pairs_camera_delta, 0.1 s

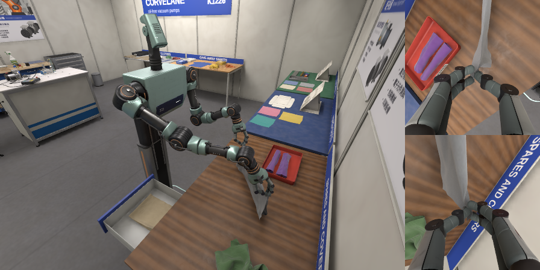R 312 274 864, 53 78 33, 85 -51 -16, 0, tips 0 -12 144, 12 -1 146, -12 1 145. L 269 54 1202, 31 90 31, -95 31 3, 0, tips 0 12 145, 12 -4 147, -12 -4 147. Base. Camera 1716, -2 -84 -55

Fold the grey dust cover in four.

R: position x=+0 y=+0 z=+0 grip=+1 thumb thumb_x=+0 thumb_y=+23 thumb_z=-13 index index_x=+0 index_y=-18 index_z=-11 middle middle_x=+0 middle_y=-17 middle_z=-10 | L: position x=+0 y=+0 z=+0 thumb thumb_x=+0 thumb_y=-26 thumb_z=-15 index index_x=+0 index_y=+22 index_z=-12 middle middle_x=+0 middle_y=+19 middle_z=-10 | base forward=+0 left=+0 turn_left=+0.0
